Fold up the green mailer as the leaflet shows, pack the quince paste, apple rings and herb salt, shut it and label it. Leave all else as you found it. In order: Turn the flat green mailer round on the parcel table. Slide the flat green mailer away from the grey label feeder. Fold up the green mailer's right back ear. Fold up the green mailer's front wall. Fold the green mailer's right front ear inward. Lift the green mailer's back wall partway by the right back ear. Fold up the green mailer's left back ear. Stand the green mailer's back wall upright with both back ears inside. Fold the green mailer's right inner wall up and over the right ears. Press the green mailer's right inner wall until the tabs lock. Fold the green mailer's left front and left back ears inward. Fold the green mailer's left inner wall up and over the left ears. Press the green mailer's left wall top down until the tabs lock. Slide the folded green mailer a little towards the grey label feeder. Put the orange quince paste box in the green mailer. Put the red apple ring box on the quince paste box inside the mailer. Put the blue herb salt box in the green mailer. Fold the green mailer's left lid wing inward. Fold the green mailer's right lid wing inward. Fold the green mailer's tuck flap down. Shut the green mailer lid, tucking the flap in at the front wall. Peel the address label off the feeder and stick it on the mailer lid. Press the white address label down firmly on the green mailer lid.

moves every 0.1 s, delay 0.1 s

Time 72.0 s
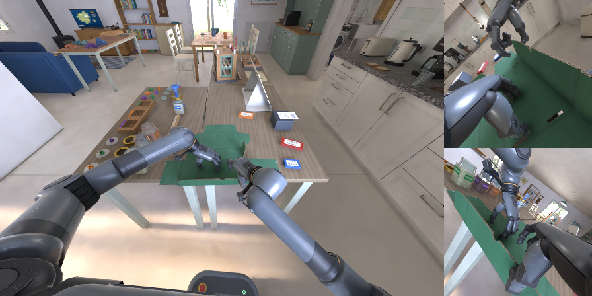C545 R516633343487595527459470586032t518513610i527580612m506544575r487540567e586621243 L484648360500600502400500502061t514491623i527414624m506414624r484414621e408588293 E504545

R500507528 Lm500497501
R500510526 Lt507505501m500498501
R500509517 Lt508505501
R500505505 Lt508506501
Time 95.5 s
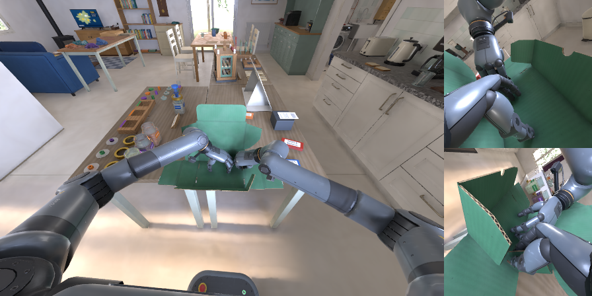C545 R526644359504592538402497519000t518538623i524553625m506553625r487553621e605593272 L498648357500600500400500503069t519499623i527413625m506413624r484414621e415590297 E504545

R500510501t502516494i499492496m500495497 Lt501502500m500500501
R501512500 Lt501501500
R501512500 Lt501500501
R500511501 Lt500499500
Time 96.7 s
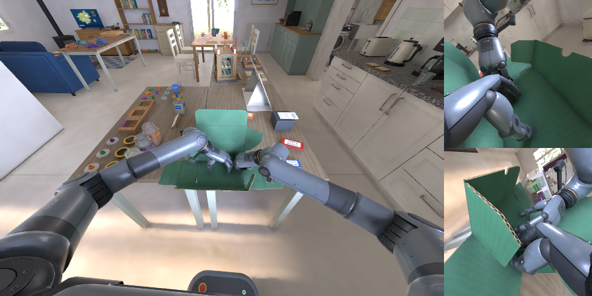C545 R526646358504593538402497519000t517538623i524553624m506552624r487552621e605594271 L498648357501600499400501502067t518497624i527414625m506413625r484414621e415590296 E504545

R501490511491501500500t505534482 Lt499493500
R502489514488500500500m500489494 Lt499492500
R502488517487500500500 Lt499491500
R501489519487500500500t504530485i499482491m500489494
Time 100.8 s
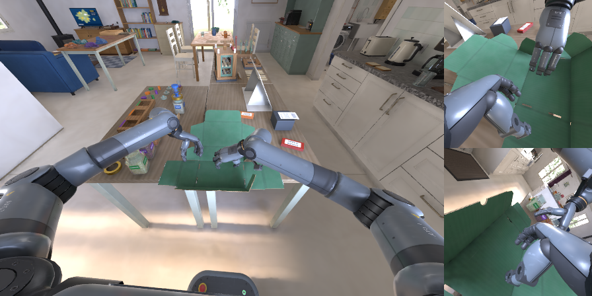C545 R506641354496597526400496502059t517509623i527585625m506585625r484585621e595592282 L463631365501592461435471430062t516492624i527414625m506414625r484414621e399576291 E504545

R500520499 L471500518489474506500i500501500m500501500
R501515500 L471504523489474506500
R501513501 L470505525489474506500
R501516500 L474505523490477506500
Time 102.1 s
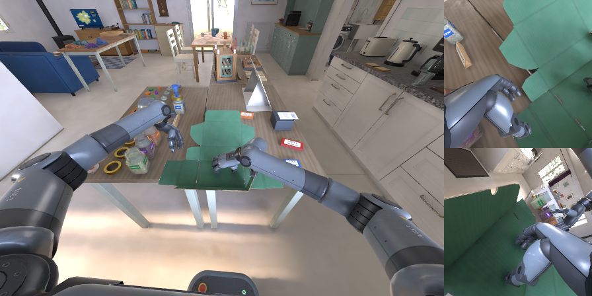C545 R506647356496596527400495502060t516508624i527584625m506585625r484585621e593594283 L445631378516582446486447416061t516492624i527415625m506415625r484414621e405573299 E504545

Rt502502500 L501504506
Rt502500500
Rt501503500i500499500m500499500
Rt501506500i500497500m500498500
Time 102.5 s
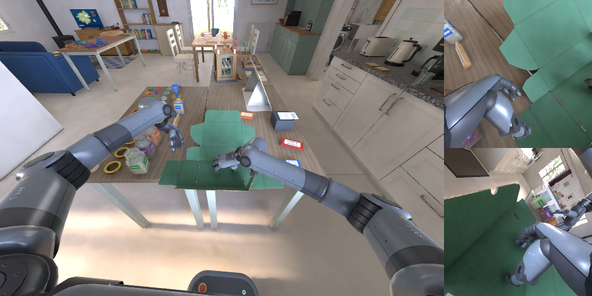C545 R506647356496596527400496502060t516508624i527584625m506585625r484585621e593594283 L445632378516582445486447416061t516492624i527415625m506415625r484414621e406573299 E504545

Rt501504500i500498500m500499500
Rt501503500i500499500 L501515509
L503531517
Rt501503500i500501500m500501500 L514531516
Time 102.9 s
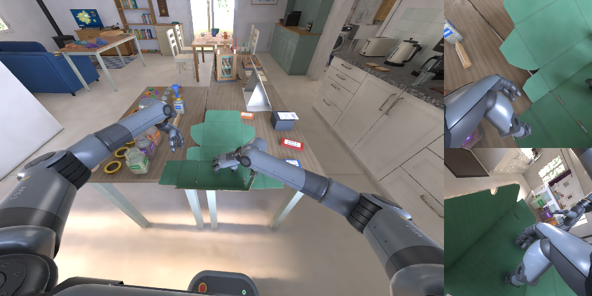C545 R506647356496596527400495502060t516507623i527583625m506584625r484585621e594594283 L445634379516582445486447416061t516492624i527415625m506415625r484414621e408574300 E504545

Ri500501500 L527517509
Rt501503500 L525500499500500499500
L510488490500500498500
L501484485500500496500e474494486
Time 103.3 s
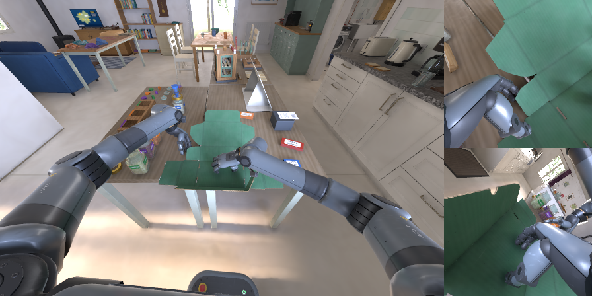C545 R505647355496596527400495502060t516508623i527584624m506584625r484585621e593594282 L453641382516582445485447417061t516492624i527415625m506415625r484414621e415577303 E504545

L501484483499500493500
Rt501502501 L506487483499500492500
L511488484499500492500
L516490488499500493500
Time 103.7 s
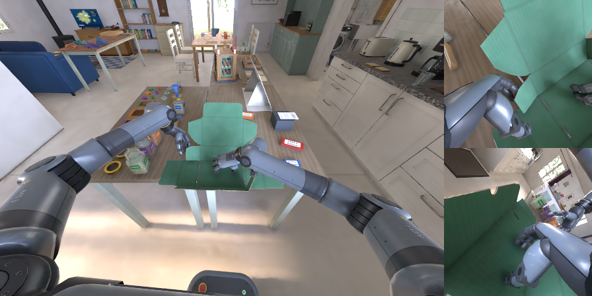C545 R506647356496596527400495502061t516507623i527583624m506584625r484585621e594594283 L456633373524580445480449416061t516492624i527414625m506415625r484414621e403576296 E504545

L521494491499501494500
L525498496i500502500
L527501501
L526505506499500502500
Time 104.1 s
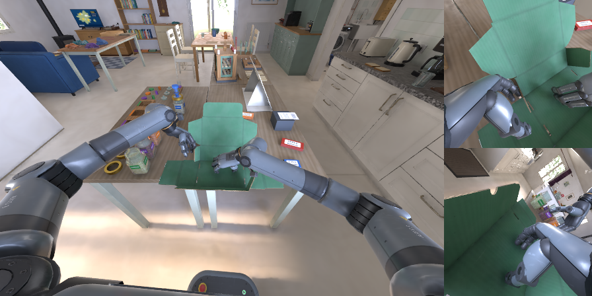C545 R506647356497596527400496502061t516507623i527583624m506584625r484585621e594594283 L465630369529578445477450417061t516492624i527415625m506415625r484414621e404577296 E504545

L524508509499500505500
L523510511500500509500
L520510512500500514500
L502504505500500505500i500499500
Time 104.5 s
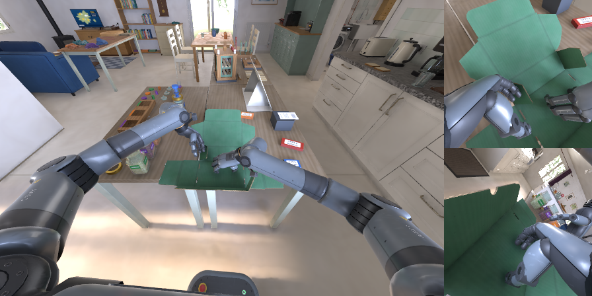C545 R506647356497596527400496502060t516507623i527583624m506584625r484585621e593594283 L474632371524580445480448417060t516492624i527416625m506415625r484414621e411578301 E504545

L479495495500500488500
L464487490499500485500i500498500
L462480490499500492500
L470476492500501498500
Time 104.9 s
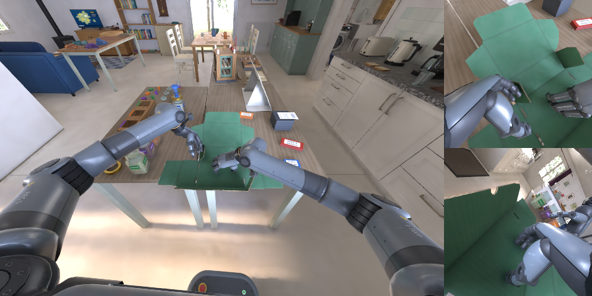C545 R506647356497596527400496502060t516507623i527584624m506585625r484585621e593594283 L468629369528578445477449417061t516492624i527415625m506415625r484414621e405577297 E504545

L477474494502504499500i500501500r500501500e479484487
L488482498506512497500t500499500i500501500
L497495503511521494500
L503504505514526492500
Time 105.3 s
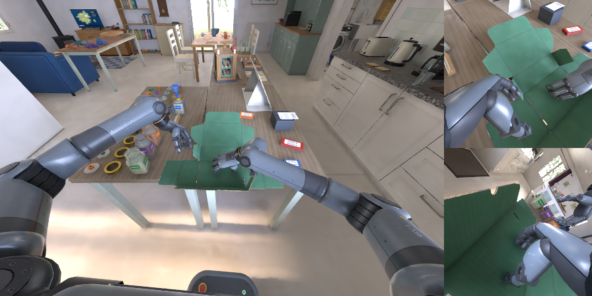C545 R506647356497596527400496502060t516507623i527584624m506585625r484585621e593594283 L458619366527580446469455417061t516492624i527415625m506415625r484415621e397572292 E504545

L505506506515527492500
L506506506516527492500
L505506505515527492500
L504506505515527492500
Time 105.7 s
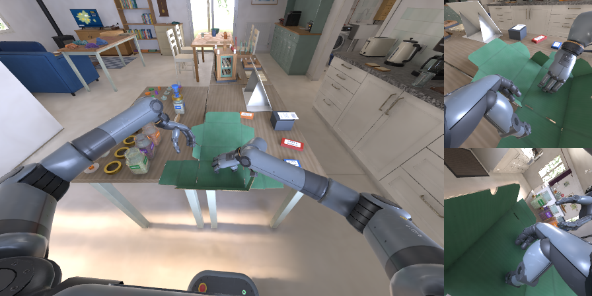C545 R506647356497596527400496502060t516507623i527584624m506585625r484585621e593594283 L460620367516590459429482432060t516492624i527415625m506415625r484415621e399577291 E504545

L504505505516527492500i500501500m500501500r500501500
L504506505516527492500t501498500i500502500
L504506505516527492500t500501500i500501500
L504506505515527492500t500499500
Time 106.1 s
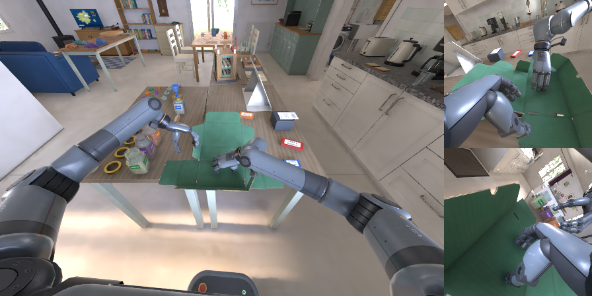C545 R506647356497596527400496502060t516507623i527584624m506585625r484585621e593594283 L461622368514595473409502459059t517491624i527416625m506416625r484415621e401580292 E504545

L504506505515528492500
L503506506516527492500t500498500i500502500m500501500
L503506506516527492500t500499500i500499500e512499509
L502505504511519495500i500499500
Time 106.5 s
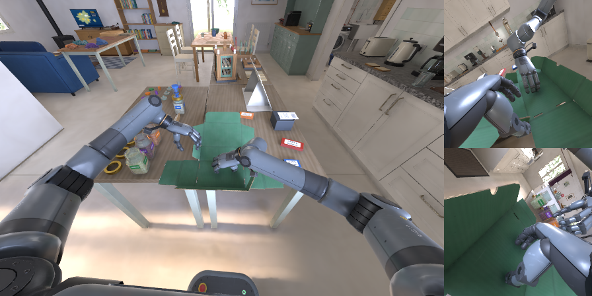C545 R506647356497596527400496502060t516507623i527584624m506585625r484585621e593594283 L463624370518598489402519501058t517490624i527417625m506416625r484416621e407582295 E504545

L501503504504508498500i500499500
L500503503
L500502503500500500500
hold
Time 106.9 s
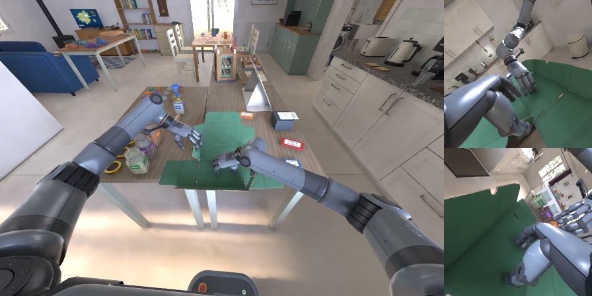C545 R506647356497596527400496502060t516507623i527584624m506585625r484585621e593594283 L464624371522597495405523520057t517490624i527416625m506416625r484416621e409582297 E504545

L500503503i500501500r500501500
L499513504498502497500
L497526506497505492500m500501500
L499529506498505493500t500496500i500504500m500505500r500505500
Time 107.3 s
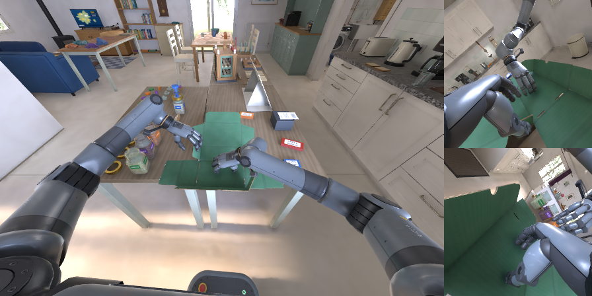C545 R506647356497596527400496502060t516507623i527584624m506585625r484585621e593594283 L464626371524597495405524521057t517490624i527417625m506416625r484416621e410582298 E504545

L504524504i500505500m500506500
L506520501t500496500i500505500m500506500r500505500
L505520501500500500500t500496500i500505500m500505500r500505500
L504515502t500496500
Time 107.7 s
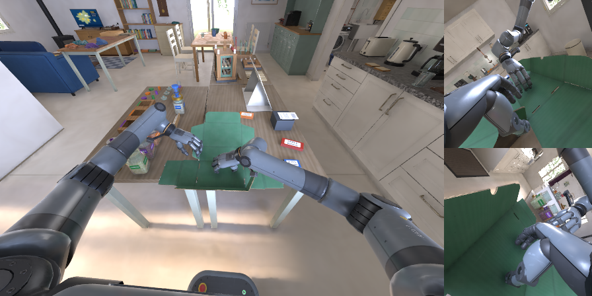C545 R506647356497596527400496502060t516507623i527584624m506585625r484585621e593594283 L465637371529595492408530525047t517486624i526422625m506423625r485422621e417586300 E504545

Lt500496500
Li500502500
Lt500499500i500501500m500501500r500504500
Lt500495500i500505500m500506500r500505500
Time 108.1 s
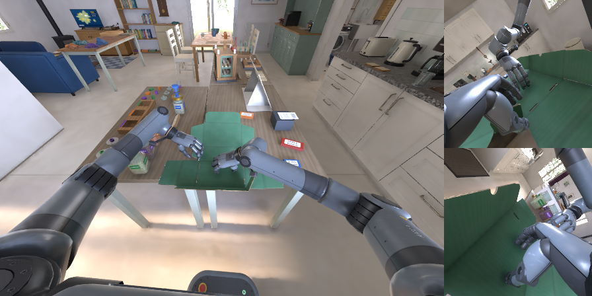C545 R506647356497596527400496502060t516507623i527584624m506585625r484585621e593594283 L466639371530595492408531525041t517482624i526425625m506425625r485425621e417586300 E504545

Li500505500r500505500
Lt500495500i500505500m500506500r500505500
Lt500495500i500505500m500506500r500505500
Lt500495500i500505500m500506500r500505500
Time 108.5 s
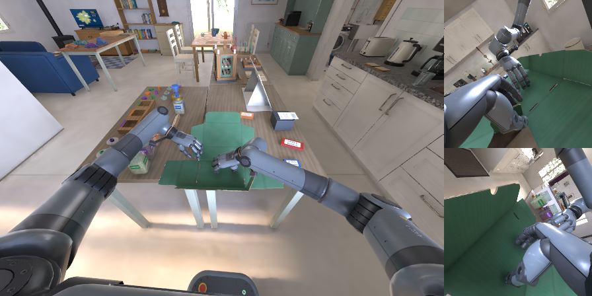C545 R506647356497596527400496502060t516507623i527584624m506585625r484585621e593594283 L466639371530595492408531525029t517477624i526431625m506432625r485431621e417586300 E504545

Lt500495500i500505500m500506500r500506500
Lt500495500i499505500m500506500r500505500
Lt500494500i499505500m500506500r500506500
Lt500494500i499506500m500506500r500506500
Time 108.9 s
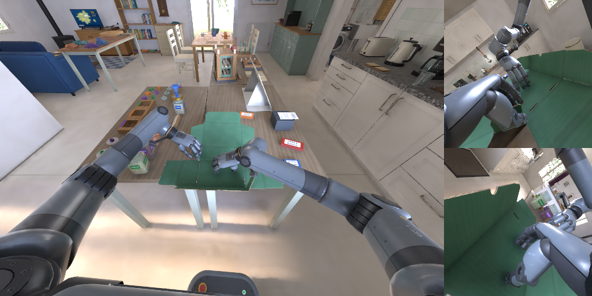C545 R506647356497596527400496502060t516507623i527584624m506585625r484585621e593594283 L466639371530595492408531525018t517472624i525436625m506439625r486437621e417586300 E504545

Lt500494500i499506500m500506500r501506500
Lt500494500i499506500m500506500r501506500
Lt500494499i499506499m500504499r500506500
Lt500494499i500505499
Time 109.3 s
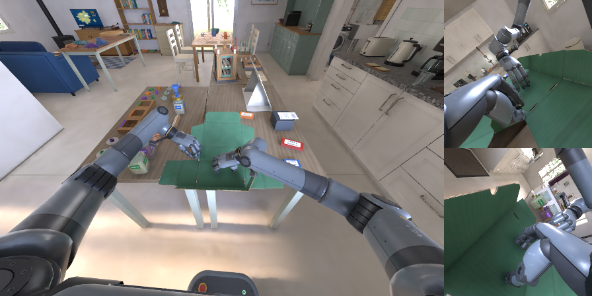C545 R506647356497596527400496502060t516507623i527584624m506585625r484585621e593594283 L466639371530595493408531525002t517464624i524444625m506447626r487446621e417586300 E504545

Lt500494498m500503498r501506499
Lt501488496i500505498m500505498
Lt502483493i499508496m500507496r500504498
Lm500507497r500504498
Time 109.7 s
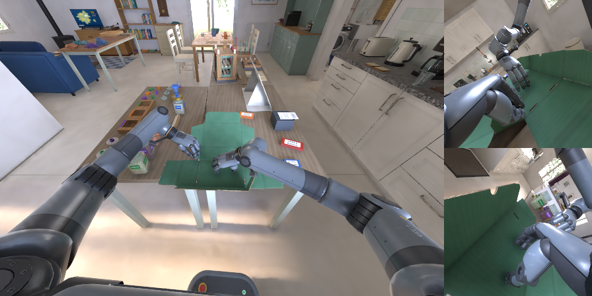C545 R506647356497596527400496502060t516507623i527584624m506585625r484585621e593594283 L466639371530595493408531525000t517463624i524447624m506447625r487449622e417586300 E504545

Lt502483494
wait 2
Lt503483494
hold
L502503500500497505500
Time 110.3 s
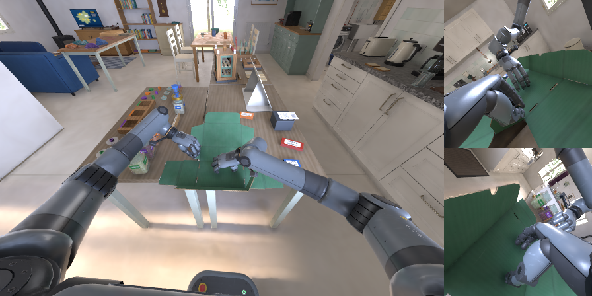C545 R506647356497596527400496502060t516507623i527584624m506585625r484585621e593594283 L466639371530595493408531525000t516462623i524448624m506448625r487449621e417586300 E504545

L506503495501494511500
L508505492503492514500
L509506491504490514500
L509508491505488513500
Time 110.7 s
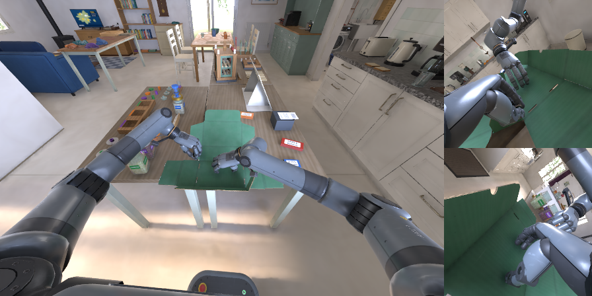C545 R506647356497596527400496502060t516507623i527584624m506585625r484585621e593594283 L468639369515599499403515518000t516462623i524448623m506448625r487449622e409588294 E504545

L508510491506487511500
L508511491507486509500e481500483
L507512493507485507500
L507512494507485506500
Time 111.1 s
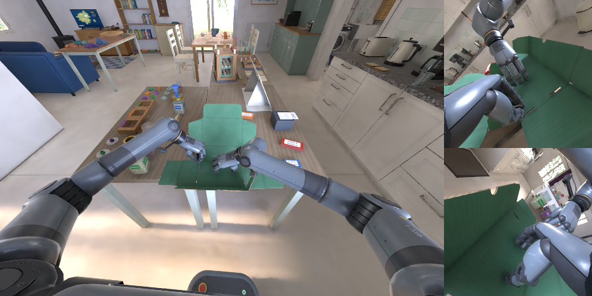C545 R506647356497596527400496502060t516507623i527584624m506585625r484585621e593594283 L471641365498599512400498500000t515462624i524449623m506448625r487448622e402588288 E504545

L507513495507484505500t505483494i500505498
L506513496507484503500
L506513497507484502500
L504512499505488501500
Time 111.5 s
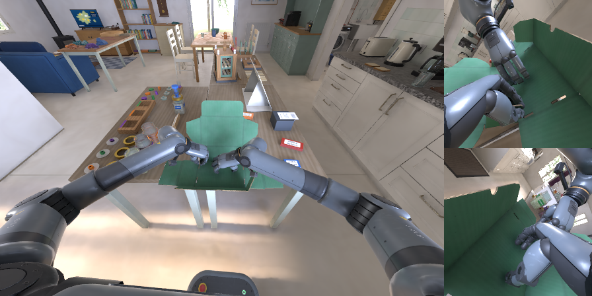C545 R505647356497596527400496502060t516507623i527584624m506585625r484585621e593594283 L474643363488597523403494478000t515463624i524449623m506448625r487447622e399592282 E504545

Lt506482494r501507497
hold
hold
L498509500501498499500
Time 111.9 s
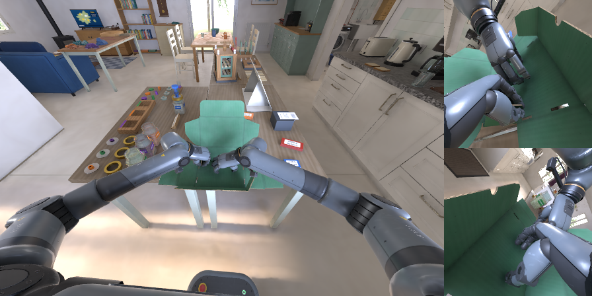C545 R505647356497596527400496502060t516507623i527584624m506585625r484585621e593594283 L476644363486595527404494471000t516463624i524449623m506448625r487447622e399593281 E504545

L497511499504498497500
L497512498505498497500
L497513499504499498500
L498514500
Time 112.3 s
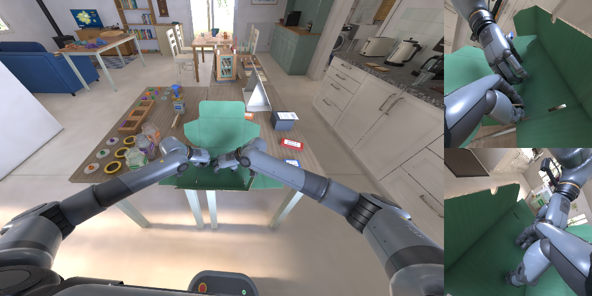C545 R506647356497596527400496502060t516507623i527584624m506585625r484585621e593594283 L476646362489594533405499470000t516463624i524448623m506448625r487447622e398596276 E504545

R503516501 L498514501
R503509501 L498514502
R503499500 L497514503
R505479499t501499500i500501500m500501500r500501500
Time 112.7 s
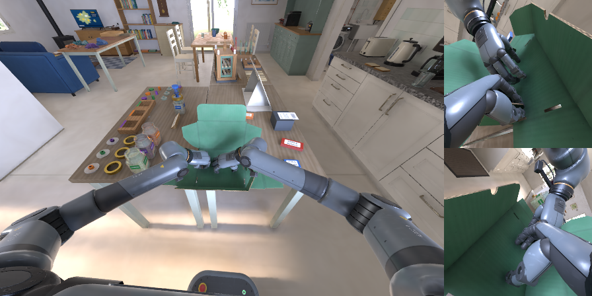C545 R506647355497596527400496502059t516509624i527585624m506585625r484585621e594594283 L476648361490593535405500470000t517463624i524449623m506448625r487448621e398596275 E504545

R508458498500500501500t501498500m500502500r500502500 L496514502499499500500t502482493i499506498r500503499
R513452496500501502500t500493500i501507500m500507500r499507500
R517459492500502503500t500497500i500502500m500503500r500502500
R529478484501506508500t500494500i501506500m500506500r499506500
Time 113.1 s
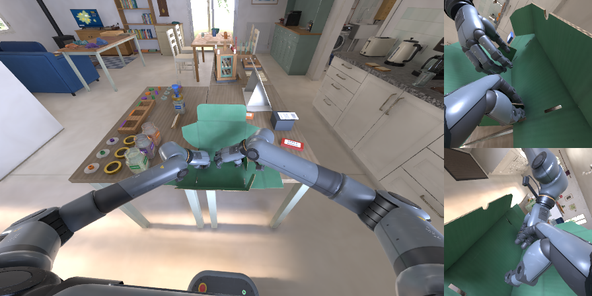C545 R510630353495596527400494503067t517505624i527589625m506589625r484589621e602588280 L476648361490593535405501470000t516463624i524450623m506449625r487448621e398597275 E504545

R541496476502509514500t500497500i500502500m500502500r500502500 L496514502498499501500
R547506471503511516500t500494500i501506500m500506500r499506500
R548507470503512516500t500497500i500502500m500502500r500502500e539487431
R546507471503511516500t500495500i500505500m500505500r500505500
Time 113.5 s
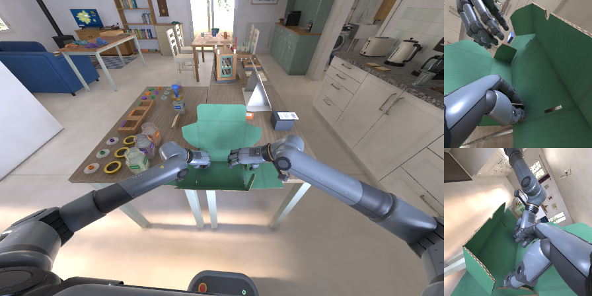C545 R527627341480592533405474516077t517500624i528593625m506594625r483594621e619586254 L476648361490593535405501470000t516464624i524450623m506449624r487448621e397597275 E504545

R545507471503511516500t500497500i500503500r500503500
R543507472502511516500t500495500i500505500m500505500r500505500
R541507474502510515500t500499500i500501500m500502500r500501500
R541507475502510515500t500496499i500504500m500504499r500504500
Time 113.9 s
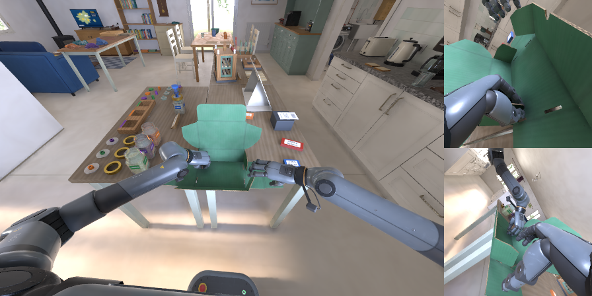C545 R545628328465584541417452529088t516494624i528599625m506598625r483599621e626578227 L476648361490593535405501470000t516464624i524450623m506449624r487448621e398597275 E504545

R543507474502511515500
R535506480502508511500t500497500m500503500
R518504492501504505500
R504503501 L496514502
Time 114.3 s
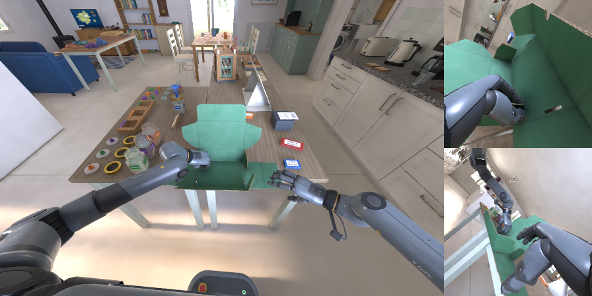C545 R560629318456575549431437536094t516491623i529602625m506602624r483601621e618587205 L476648362490593535405501470000t516464624i524450623m506449624r487448621e398597275 E504545

hold
hold
hold
hold
R500501502
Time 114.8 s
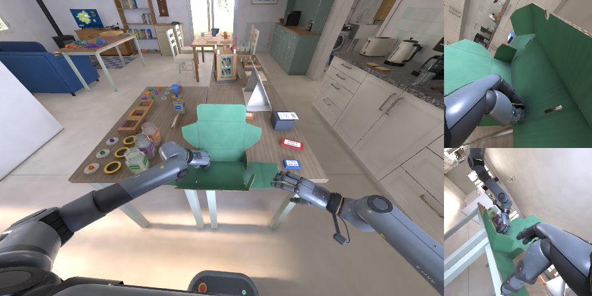C545 R560630318456575549432436536094t516491623i529602625m506602625r483602621e618587205 L476648361490593535405501470000t516464624i524450623m506449624r487448621e398597275 E504545

R499501501
hold
hold
R498500506499499498500t500501500i500499500e506494507
R486496521499493490500t500505500i500495500m500495500r500496500e521480537
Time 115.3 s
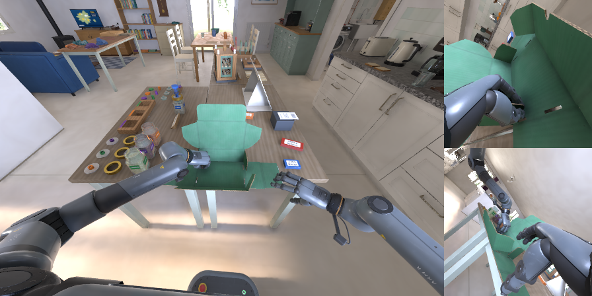C545 R560630318456575549432437536094t516492623i529602625m506602625r483602621e618586206 L476648361490593535405501470000t516464624i524450623m506449624r487448621e398597275 E504545

R474491536499487482500t500507500i499495500m500494500r501494500e526475565
R470488544499484477500t500506500i500495500r500496500e516485575
R469488545499484477500t500506500i499495500m500495500r500495500e500505572
R468487546499484476500t500507500i500495500m500491500r501491500e485521574
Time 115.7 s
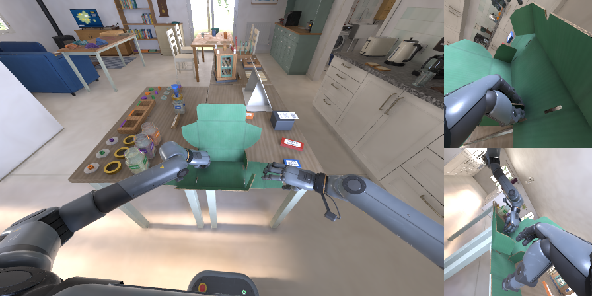C545 R551626331469586541412458521080t517499623i528595625m506597625r483596621e625581235 L476648361490593535405501470000t516464624i524450623m506449624r487448622e397596275 E504545

R466487546499483475500t500507500i500495500m500495500r500495500e475520580
R466492544499484477500t500507500i499491500m500492500r501493500e471509577
R469499539499487481500t500506500i499495500
R474511530500492488500t500510500i499492500m500490500r501490500
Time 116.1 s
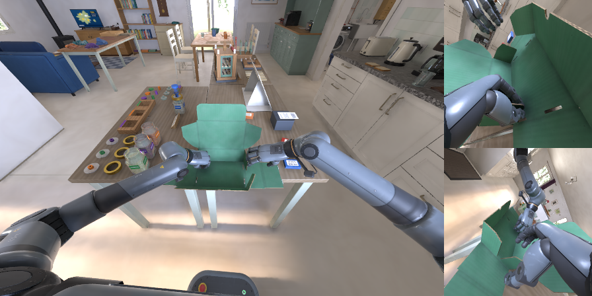C545 R539622347489593535401488501066t517506623i527588625m506589625r484589621e617586260 L476648361490593535405501470000t516464624i524450623m506449624r487448622e398597275 E504545

R480523520500497495500t500505500m500490500r501489500
R487529513t500504500i499490500m500495500r501490500
R492528512t500503500i500495500m500495500
R496527511t500504500i500495500m500495500r500496500
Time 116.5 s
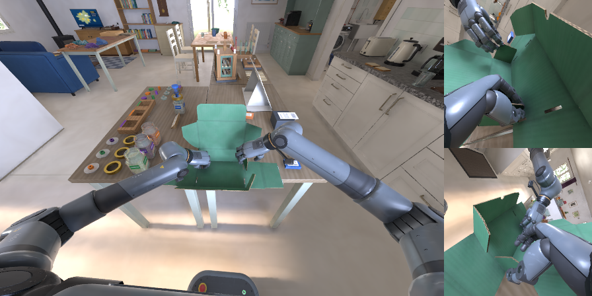C545 R531631357497594534400499494047t517514623i526578625m506578625r485576621e606590274 L476648361490593535405501470000t516464624i524450623m506449624r487448622e398597275 E504545

R498525511i500495500m500495500
R499519508t500504500i500495500m500495500r501494500
Rt500504500i499495500m500495500
Rt500504500i499495500m500495500r501494500
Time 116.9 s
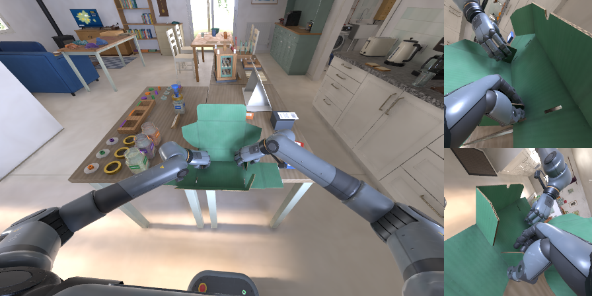C545 R530639360497594534400499494038t517518623i526573625m506573625r485572621e603592275 L476648361490593535405501470000t516464624i524450623m506449624r487448621e398597275 E504545

R500501502t500504500i499495500m500495500r501494500
Rt500504500i499494500m500495500r501494500
Rt500504500i499494500m500495500r501494500
Rt500504500i499494500m500494500r501494500
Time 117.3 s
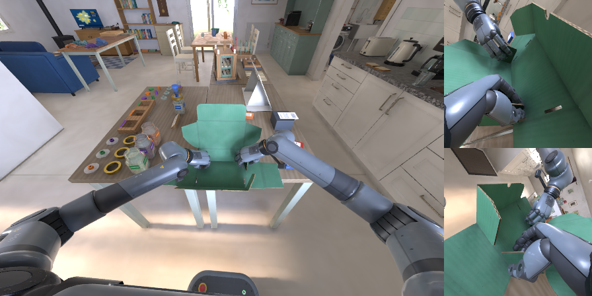C545 R530640360497594534400499494026t517523623i525565625m506566625r486563621e603592275 L476648361490593535405501470000t516464624i524450623m506449624r487448622e398597275 E504545

Rt500504500i499494500m500494500r501494500
Rt500505500i499494500m500494500r501494499
Rt500505500i499494500m500494500r501494499
Rt500505500i499494500m500494500r500495500
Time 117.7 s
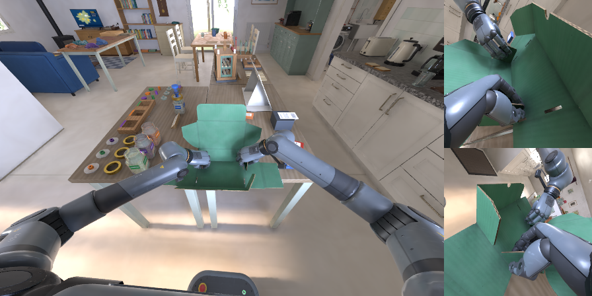C545 R530640360497594534400499494013t517528623i524558625m506558625r487556621e603592275 L476648361490593535405501470000t516464624i524450623m506449624r487448622e398597275 E504545

Rt500505500i499494499m500494499
Rt500505500
Rt500505500m500498500
Rt500501500i500501500m500501500r500499500
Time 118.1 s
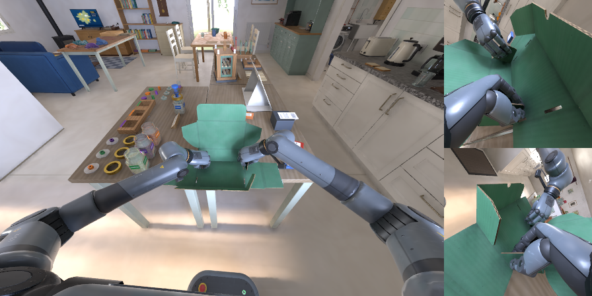C545 R530640360497594534400499494002t517533624i524551624m506552624r487552621e603592275 L476648361490593535405501470000t516464624i524450623m506449624r487448622e398597275 E504545

Rt501511497i500494498m500497499r500495499
Rt502521492i499488495m500494497r500494498
Rt503527488i499485493m500492496
Rr500494497
